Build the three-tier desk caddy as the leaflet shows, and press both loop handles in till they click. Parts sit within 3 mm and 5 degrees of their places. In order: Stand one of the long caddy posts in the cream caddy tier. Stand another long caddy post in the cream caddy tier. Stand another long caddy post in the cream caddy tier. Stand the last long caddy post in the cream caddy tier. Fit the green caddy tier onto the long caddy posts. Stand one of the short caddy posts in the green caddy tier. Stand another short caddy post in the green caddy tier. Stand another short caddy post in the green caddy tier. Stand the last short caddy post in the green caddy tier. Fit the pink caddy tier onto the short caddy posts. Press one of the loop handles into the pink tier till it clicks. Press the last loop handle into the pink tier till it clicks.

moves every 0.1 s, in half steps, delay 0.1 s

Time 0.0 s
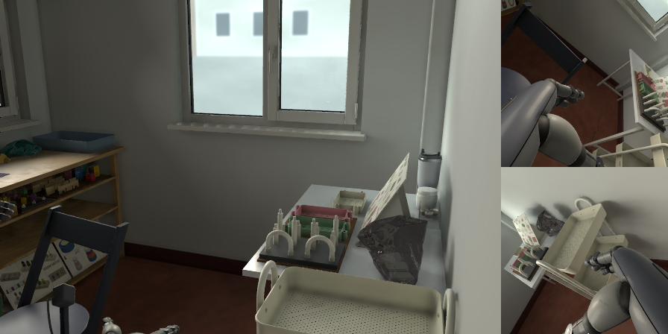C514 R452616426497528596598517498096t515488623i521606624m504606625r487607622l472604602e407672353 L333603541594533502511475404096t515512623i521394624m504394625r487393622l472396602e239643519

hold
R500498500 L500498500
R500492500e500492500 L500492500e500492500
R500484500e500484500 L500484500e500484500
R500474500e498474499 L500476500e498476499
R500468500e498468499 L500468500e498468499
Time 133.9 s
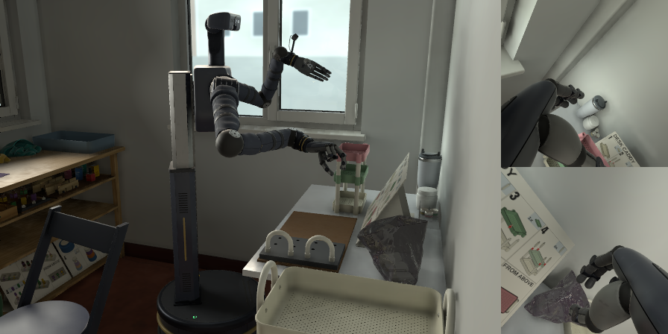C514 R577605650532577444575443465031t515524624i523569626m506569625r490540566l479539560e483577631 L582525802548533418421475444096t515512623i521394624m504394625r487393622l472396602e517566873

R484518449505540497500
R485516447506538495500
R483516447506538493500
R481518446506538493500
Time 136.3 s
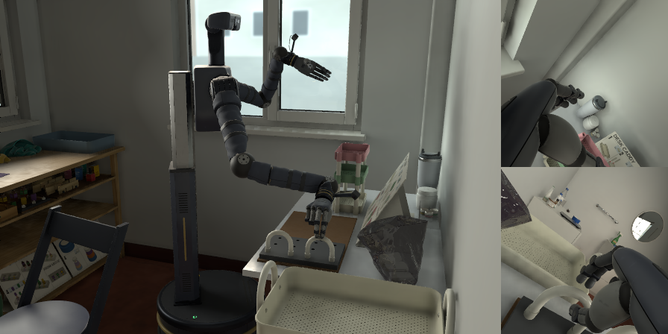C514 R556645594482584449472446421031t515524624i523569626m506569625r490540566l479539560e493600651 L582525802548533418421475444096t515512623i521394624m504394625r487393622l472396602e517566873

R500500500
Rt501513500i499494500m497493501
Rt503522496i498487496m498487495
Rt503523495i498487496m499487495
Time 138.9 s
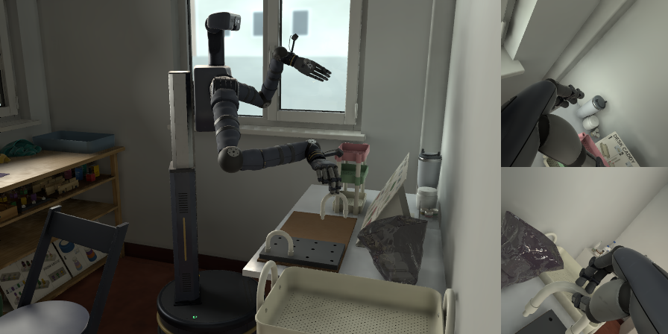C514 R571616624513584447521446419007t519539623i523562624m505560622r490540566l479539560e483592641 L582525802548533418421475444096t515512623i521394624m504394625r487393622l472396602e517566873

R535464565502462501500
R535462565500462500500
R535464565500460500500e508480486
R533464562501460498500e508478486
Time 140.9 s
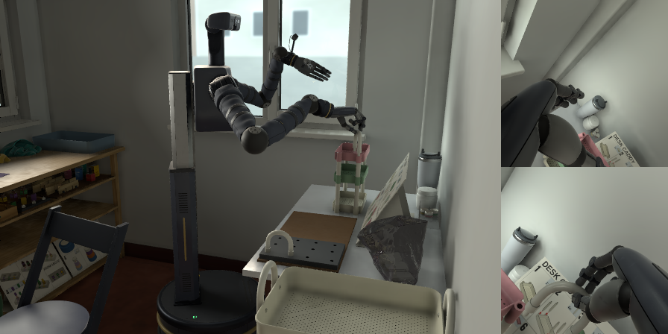C514 R604576697553584507583446512007t519539623i523562624m505560622r490540566l479539560e505575636 L582525802548533418421475444096t515512623i521394624m504394625r487393622l472396602e517566873

R519464570501460498500
R517464570502460501500
R518462572502460501500
R518462572502462501500
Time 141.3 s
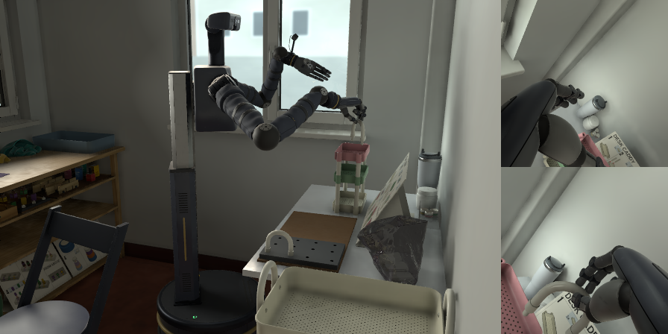C514 R608568713549584522576446535007t519539623i523562624m505560622r490540566l479539560e515572640 L582525802548533418421475444096t515512623i521394624m504394625r487393622l472396602e517566873

R516464572502462501500
R514466573500460500500
R513468575500460500500
R511472574500462500500
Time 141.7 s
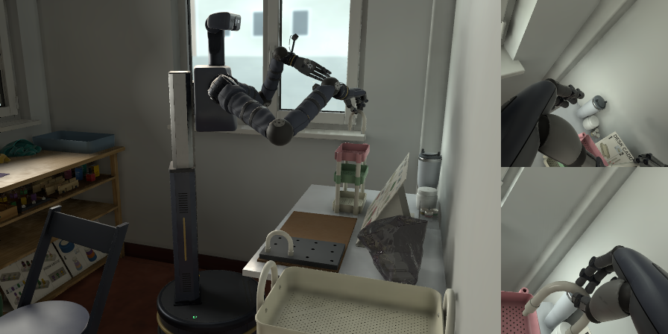C514 R611561729540584536563446556007t519539623i523562624m505560622r490540566l479539560e527569648 L582525802548533418421475444096t515512623i521394624m504394625r487393622l472396602e517566873

R511478574502462501500
R515486574502462501500
R520496571501462498500
R527514571501460498500
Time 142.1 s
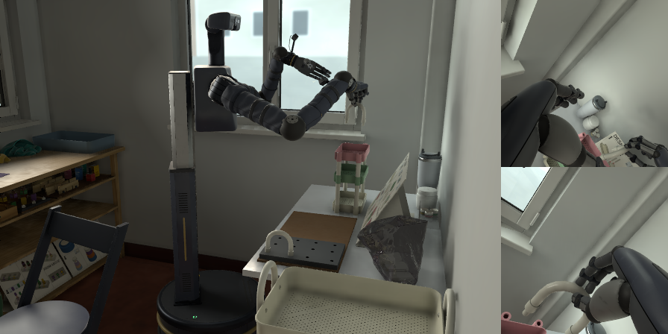C514 R614556746528584546545446571007t519539623i523562624m505560622r490540566l479539560e539568661 L582525802548533418421475444096t515512623i521394624m504394625r487393622l472396602e517566873

R528536567500462500500
R523566555500470500500
R516584538501480498500
R507578519501490498500
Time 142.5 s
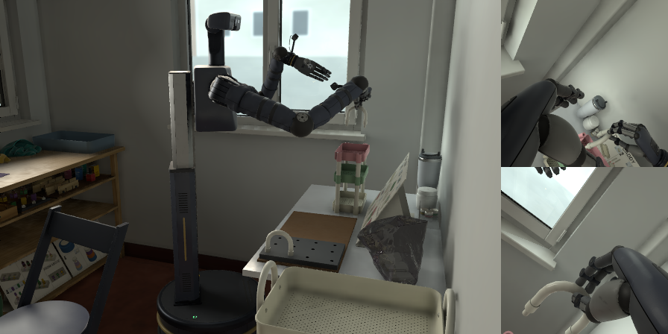C514 R619563760515584552524446581007t519539623i523562624m505560622r490540566l479539560e547569678 L582525802548533418421475444096t515512623i521394624m504394625r487393622l472396602e517566873

R503554505501496498500
R501528498
R500508500500500500500
hold
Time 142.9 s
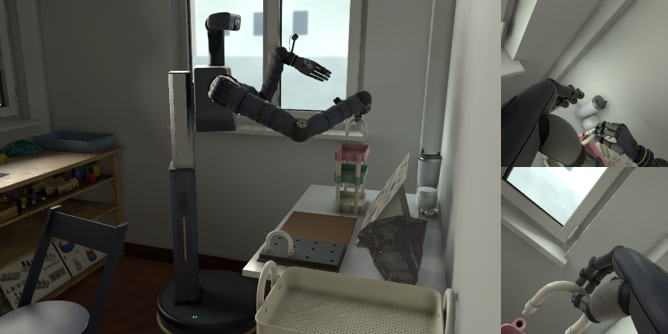C514 R620576762513584553519445582007t519539623i523562624m505560622r490540566l479539560e546574682 L582525802548533418421475444096t515512623i521394624m504394625r487393622l472396602e517566873

hold
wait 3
R501498498
hold
hold
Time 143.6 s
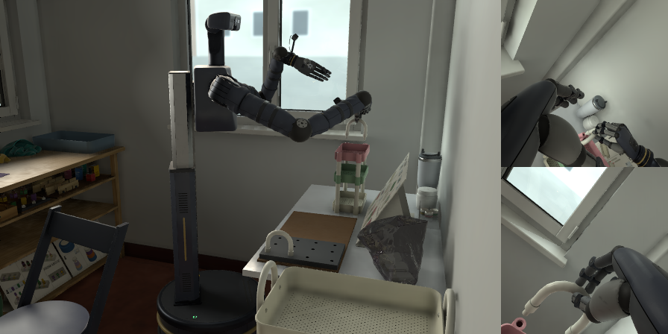C514 R620576762513584553519446582007t519539623i523562624m505560622r490540566l479539560e547574682 L582525802548533418421475444096t515512623i521394624m504394625r487393622l472396602e517566873

hold
R499516496501500496500
R497532495500500494500
R497538495500500494500
R499534498
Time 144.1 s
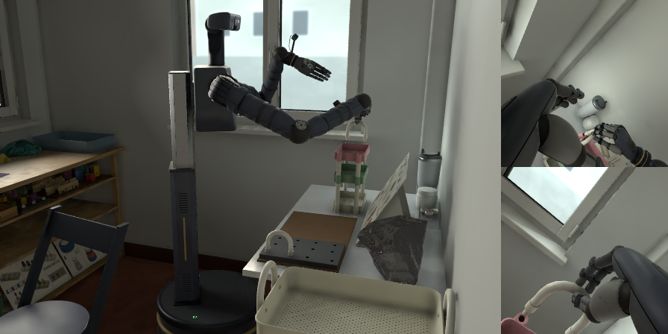C514 R620579762515584553518445582007t519539623i523562624m505560622r490540566l479539560e545576681 L582525802548533418421475444096t515512623i521394624m504394625r487393622l472396602e517566873

R498530499e495508496
R498524499
R499524496
R499528498
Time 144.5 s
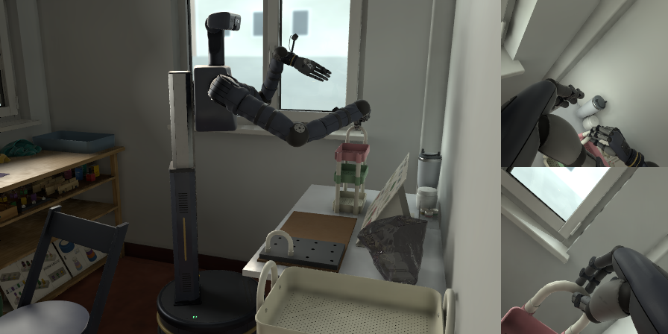C514 R620584762516583554517444581007t519540623i523563624m505561622r490540566l479539560e544578680 L582525802548533418421475444096t515512623i521394624m504394625r487393622l472396602e517566873

R501528498
Ri498486496
R502514499i498486495
R501504498t501523488
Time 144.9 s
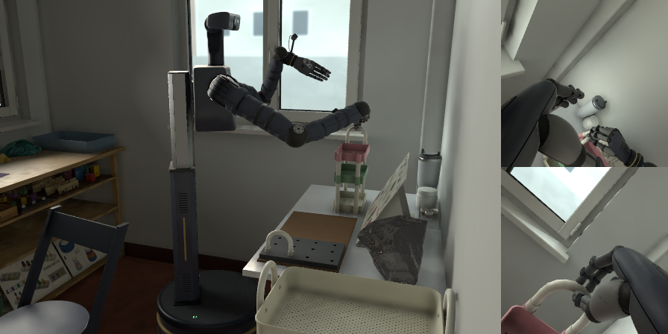C514 R620585761517582554517443581007t519541622i523565624m505562622r490540566l479539560e543579680 L582525802548533418421475444096t515512623i521394624m504394625r487393622l472396602e517566873

R501502498i499485495m500488495 L503500497
hold
hold
L499500502
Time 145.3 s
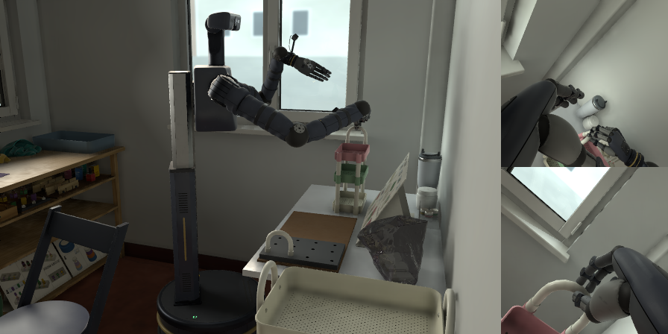C514 R620585761516583554517444581007t519541622i523564624m504561622r490540566l479539560e544579680 L582525802548533418421475444096t515512623i521394624m504394625r487393622l472396602e517566873

Rt501518492i499489497m500491497
Rt500506498i500496499m500497499
R500502500t500499500i500501500m500501500
Rt500498500i500502500m500502500
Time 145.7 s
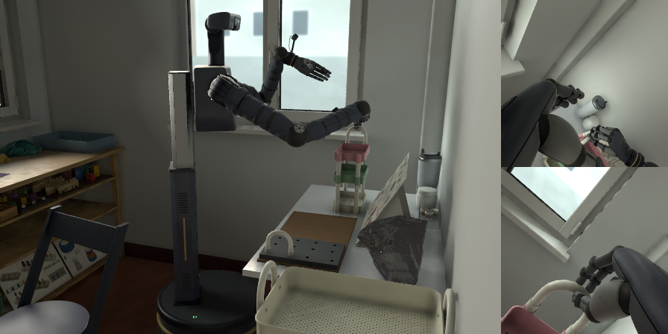C514 R620584761516583553517444581009t519540623i523565625m504562623r490540566l479539560e544579680 L582525802548533418421475444096t515512623i521394624m504394625r487393622l472396602e517566873

R500500500t500497500i500503500m500503500
R500498500t500496500i500504500m500504500
R500494500t498489501i500506500m501508501
R499478498t497489501i500504501m502506502
R497458491t497491501i501501501m502502502
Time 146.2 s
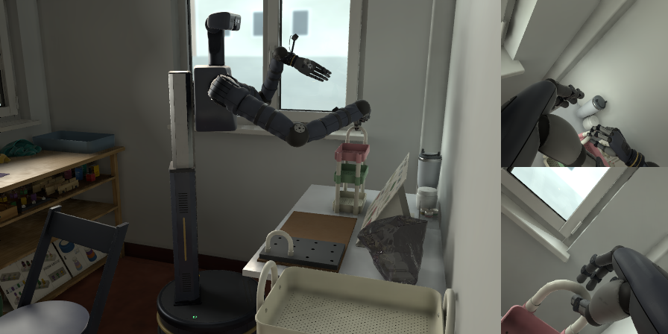C514 R620584761516583553517445582020t518534623i523570625m504568623r490540566l479539560e544578680 L582525802548533418421475444096t515512623i521394624m504394625r487393622l472396602e517566873

R488438478500506500500t498495500i501497500
R479432465500516500500
R471450450501526498500t499498500i500498500
R464476439502534499500
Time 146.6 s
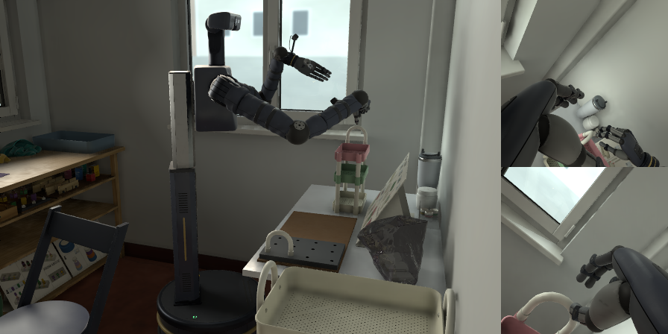C514 R618573757519583552522445581030t515525624i524570625m506570625r490540566l479539560e543575674 L582525802548533418421475444096t515512623i521394624m504394625r487393622l472396602e517566873

R461496434503538497500
R465506435503538497500e434504413
R476514432505538497500
R488518428506538495500
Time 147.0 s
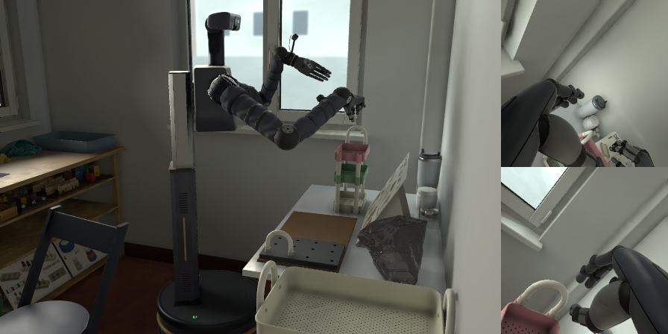C514 R611570743534582546541443571030t515524624i524569625m506570625r490540566l479539560e531576656 L582525802547533418421475444096t515512623i521394624m504394625r487393622l472396602e517566873

R493520425504538493500
R493520425504536493500
R490522428504536493500
R487522431504538493500
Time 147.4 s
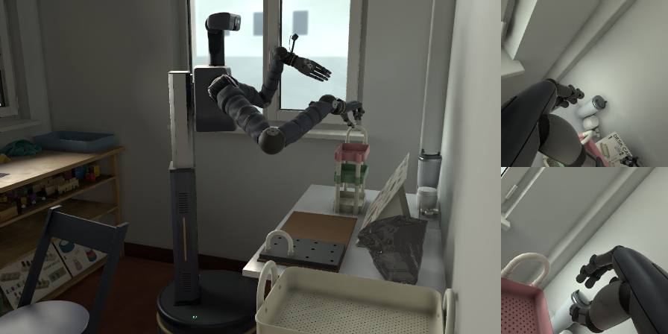C514 R609574727550578537556438555030t515524624i524569625m506570625r490540566l479539560e517578644 L582525802547533418421475444096t515512623i521394624m504394625r487393622l472396602e517566873

R487524433504538493500
R484524435503538490500
R484526435503538490500
R484526435502540492500
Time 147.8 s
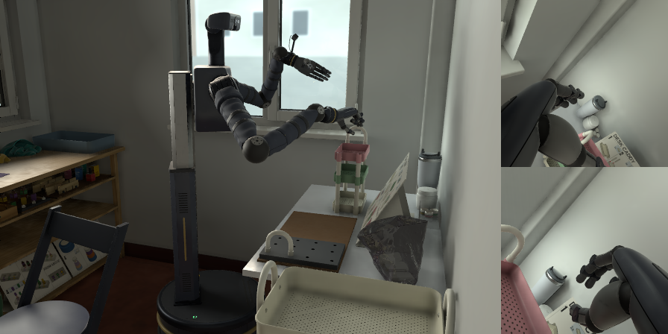C514 R606579712563574524565433536030t515524624i524569625m506570625r490540566l479539560e503586642 L582525802547533418421475444096t515512623i521394624m504394625r487393622l472396602e517566873

R482528434500540492500
R482528436500540492500
R481528438500540494500
R479526439497540495500
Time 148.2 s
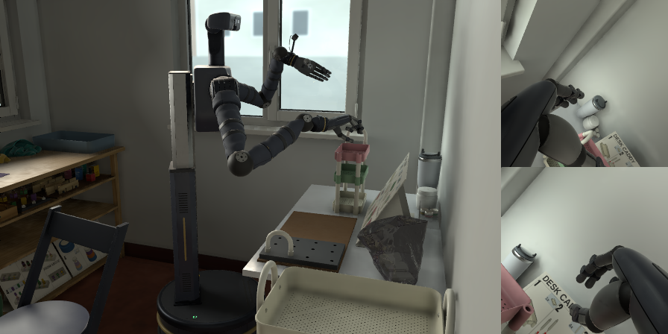C514 R603584697572569506567428516030t515524624i524569625m506570625r490540566l479539560e490600649 L582525802547533418421475444096t515512623i521394624m504394625r487393622l472396602e517566873

R477528439497540495500
R474528440499540496500
R472528441499540498500
R471528443498540499500
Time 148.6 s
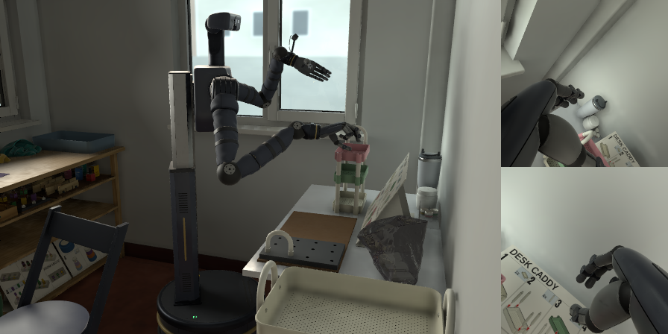C514 R598589683574565484566425497030t515524624i524569625m506570625r490540566l479539560e479611663 L582525802548533418421475444096t515512623i521394624m504394625r487393622l472396602e517566873

R471528445498542501500
R468528447498542501500
R466528448499540504500
R465528450501540504500e488512547
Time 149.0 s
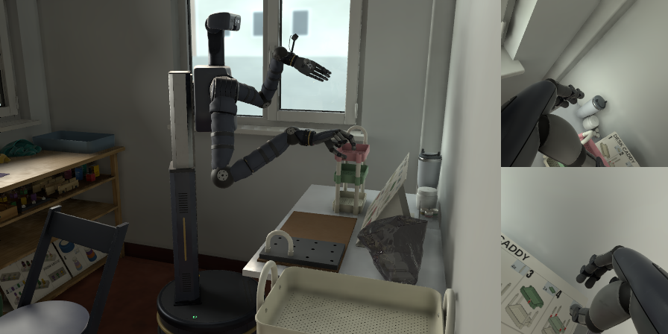C514 R590594670567564462562424479030t515524624i524569625m506570625r490540566l479539560e473618678 L582525802548533418421475444096t515512623i521394624m504394625r487393622l472396602e517566873

R463526449500540506500e493504525
R461526451500540506500e495502509
R458526452502540507500e499502504
R458526454504538507500e503504511
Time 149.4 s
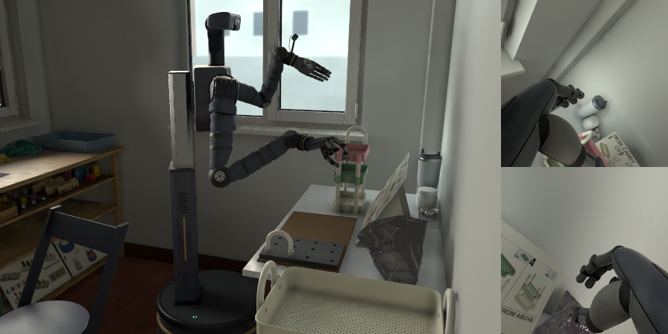C514 R582599658551566445556426462030t515524624i524569625m506570625r490540566l479539560e470620684 L582525802548533418421475444096t515512623i521394624m504394625r487393622l472396602e517566873

R458524454504538507500e504500501
R455524455504538507500e507500498
R453522455506538508500e509500498
R453524455508538509500e513500500
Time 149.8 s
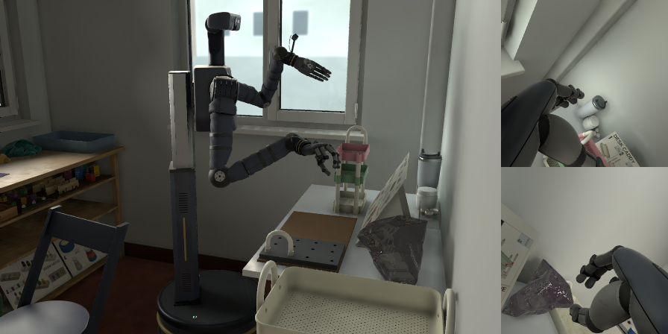C514 R571604648531570436546430446030t515524624i524569625m506570625r490540566l479539560e470620685 L582525802548533418421475444096t515512623i521394624m504394625r487393622l472396602e517566873

R451522456508540509500e512498493
R451522456508538507500e512500502
R448522457507538506500e511502512
R444524458508538507500e509504511
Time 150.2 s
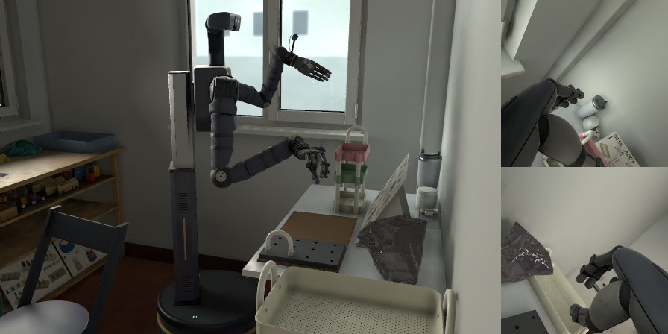C514 R560609638509575434531436430030t515524624i524569625m506570625r490540566l479539560e472620684 L582525802548533418421475444096t515512623i521394624m504394625r487393622l472396602e517566873

R439524461509538505500e502500499
R436524462507538504500e501500498
R435524460507538504500e501500504
R437526458507538504500e505502506
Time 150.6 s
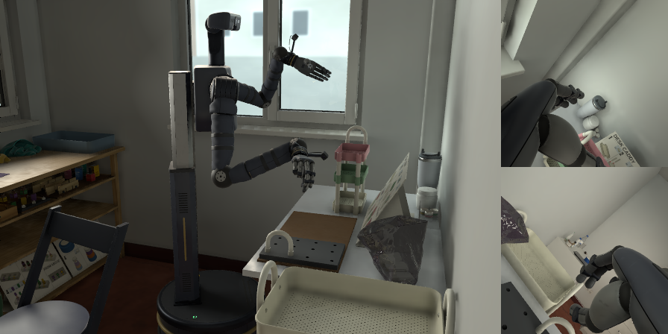C514 R546615629488579439512441420030t515524624i524569625m506570625r490540566l479539560e473620685 L582525802548533418421475444096t515512623i521394624m504394625r487393622l472396602e517566873

R450528452506538502500e517500499
R462530445506538502500
R468534440503536503500
R468538440503534503500
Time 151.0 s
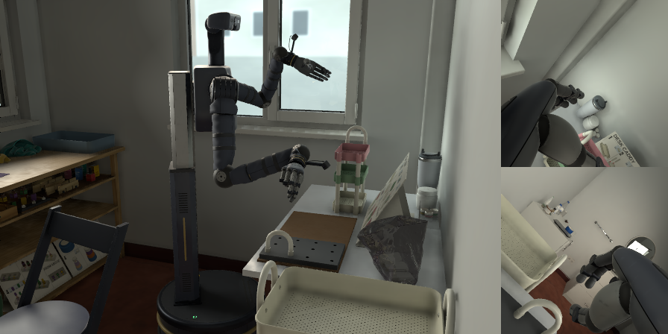C514 R534621619471581450490445417030t515524624i524569625m506570625r490540566l479539560e476620685 L582525802548533418421475444096t515512623i521394624m504394625r487393622l472396602e517566873

R470550447502530501500
R473560456500522500500
R480566471500512500500
R484566483
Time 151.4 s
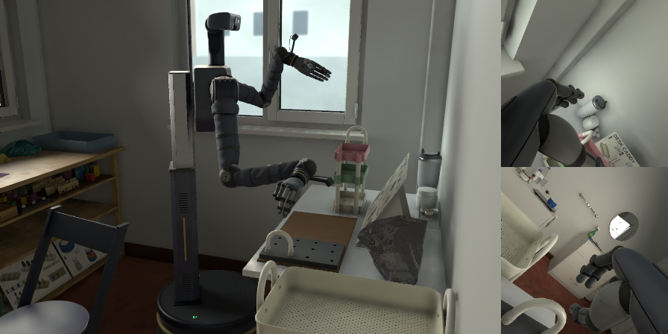C514 R527632608459582459473446420030t515524624i524569625m506570625r490540566l479539560e481620683 L582525802548533418421475444096t515512623i521394624m504394625r487393622l472396602e517566873

R488558490
R492544493
R495524496
hold
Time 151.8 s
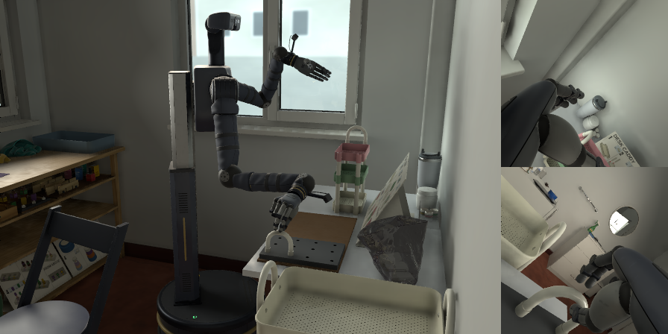C514 R524644605459582459471446421030t515524624i524569625m506570625r490540566l479539560e480620684 L582525802548533418421475444096t515512623i521394624m504394625r487393622l472396602e517566873

hold
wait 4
R499500502
hold
hold
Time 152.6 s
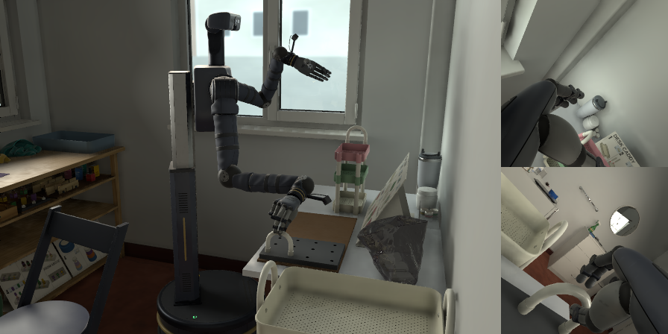C514 R524645605459582459471446421030t515524624i524569625m506570625r490540566l479539560e480620684 L582525802548533418421475444096t515512623i521394624m504394625r487393622l472396602e517566873

hold
Rt501513500i498494500m498493501
Rt503522496i498487496m498487495
Rt503523495i498487496m499487495
Rt504523492i499487495m500487494
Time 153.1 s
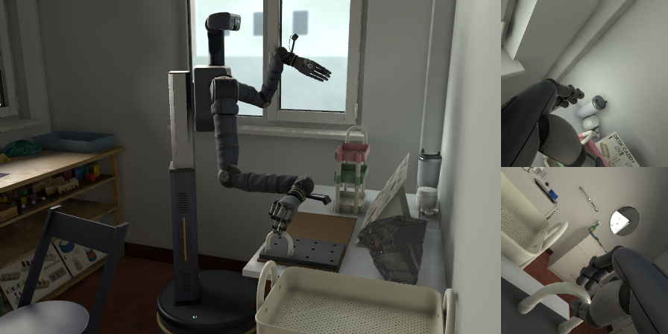C514 R524645605459582459471446421013t516535624i522563625m504563625r490540566l479539560e480620685 L582525802548533418421475444096t515512623i521394624m504394625r487393622l472396602e517566873

Rt504526489i499487495m501488493
Rt504528487
hold
hold
Rm500488494
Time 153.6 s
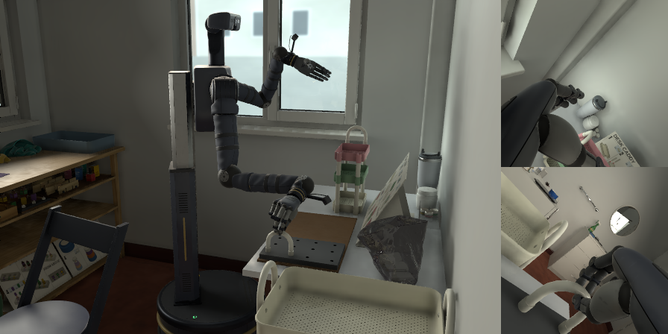C514 R524645606459582459471446421008t517538623i523562624m505561622r490540566l479539560e480620685 L582525802548533418421475444096t515512623i521394624m504394625r487393622l472396602e517566873

hold
hold
R500480500e497498491
R501458502500498500500
R510444516500488500500
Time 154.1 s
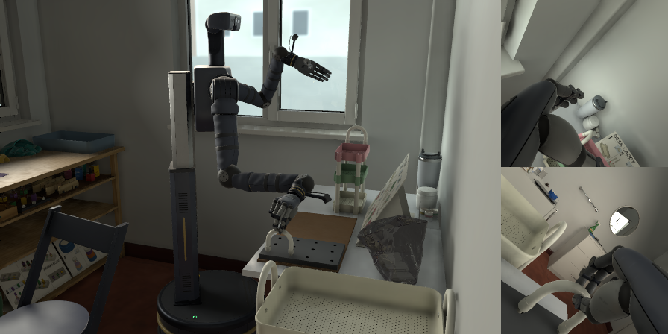C514 R524642605459582459472446421008t517538623i523562624m504561622r490540566l479539560e479620684 L582525802548533418421475444096t515512623i521394624m504394625r487393622l472396602e517566873

R518442530500476500500
R523448540500466500500
R529458544502462501500
R533464541502462501500
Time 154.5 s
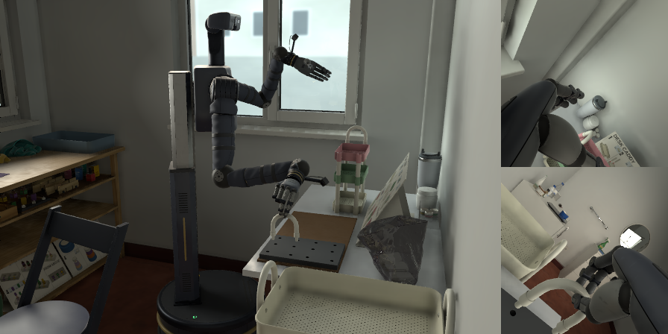C514 R528631612468582452488446416008t518538623i523562624m504560622r490540566l479539560e474620685 L582525802548533418421475444096t515512623i521394624m504394625r487393622l472396602e517566873

R542466535502460501500e471496491
R550468528504460501500e482494482
R558470522504462499500e496494478
R563472519504462499500
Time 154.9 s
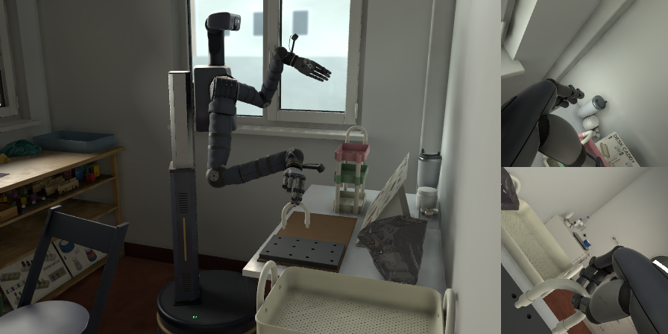C514 R539624619482583447513448415008t518538623i523562624m504560622r490540566l479539560e468620683 L582525802548533418421475444096t515512623i521394624m504394625r487393622l472396602e517566873

R563472519506460502500
R560472522506460502500
R556472523504462501500
R553474524504462501500
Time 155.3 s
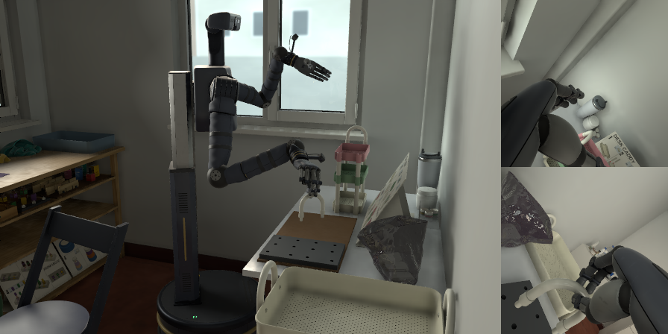C514 R553618623497585447538452421008t518538623i523562624m504560622r490540566l479539560e470618679 L582525802548533418421475444096t515512623i521394624m504394625r487393622l472396602e517566873

R553476526506460502500e505486464
R552476528506460502500e505484462
R550474530504460501500e507484464
R548474533503460503500e508484465
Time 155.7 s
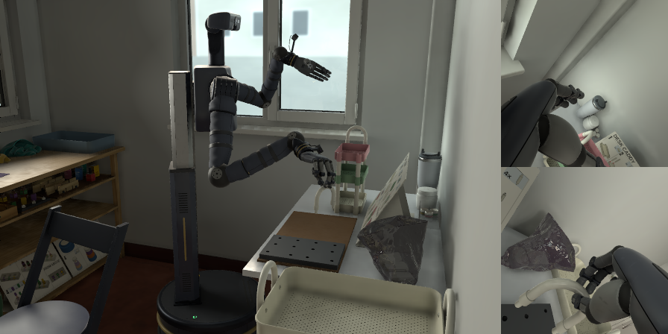C514 R565613629510586451560455434008t518538623i523562624m504560622r490540566l479539560e471616672 L582525802548533418421475444096t515512623i521394624m504394625r487393622l472396602e517566873

R546474535503462503500e511482464
R543474536502462501500
R541476537502460501500
R538476541502460501500
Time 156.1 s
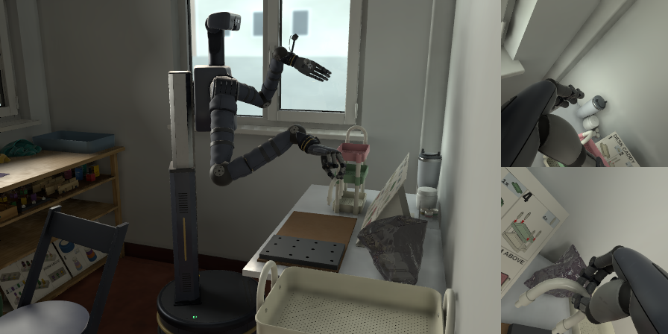C514 R575607637522587457577457453008t518538623i523562624m504560622r490540566l479539560e473612664 L582525802548533418421475444096t515512623i521394624m504394625r487393622l472396602e517566873

R535474542502460501500
R533474543502460501500
R530474547500460500500
R527474548501460498500
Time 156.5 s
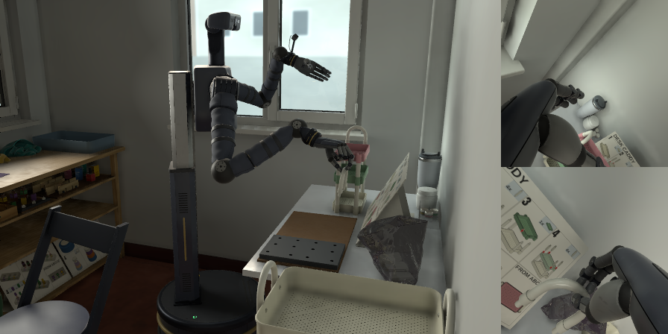C514 R583602647533588466588459478008t518538623i523562624m504560622r490540566l479539560e475607656 L582525802548533418421475444096t515512623i521394624m504394625r487393622l472396602e517566873

R525474549501462496500
R520474550501462496500
R517474553501460496500
R515474553501460496500
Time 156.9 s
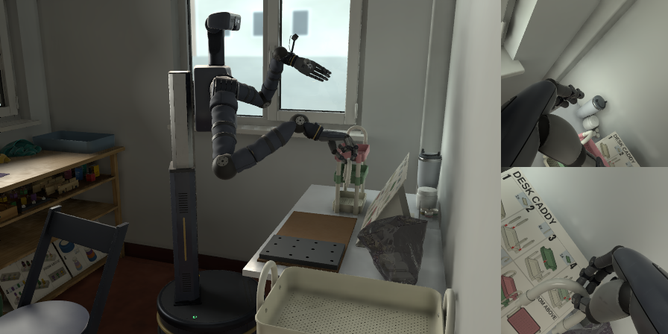C514 R589596658543587476590457504008t518538623i523562624m504560622r490540566l479539560e477601649 L582525802548533418421475444096t515512623i521394624m504394625r487393622l472396602e517566873

R513476554501460496500
R511476553501460496500
R509476555504462495500
R506474556504462495500
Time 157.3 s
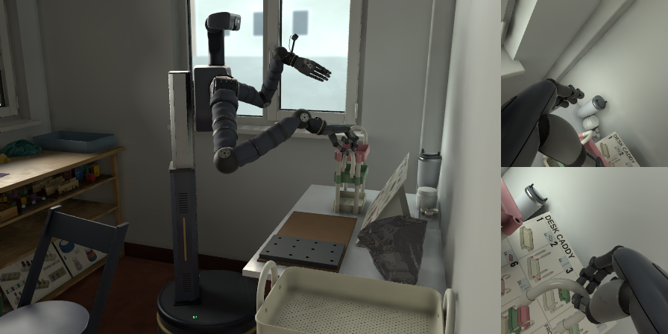C514 R592591671550586490584455530008t518538623i523562624m504560622r490540566l479539560e479594642 L582525802548533418421475444096t515512623i521394624m504394625r487393622l472396602e517566873

R504474557504460495500
R499476558504460495500
R496476561503462497500
R493476565503462497500
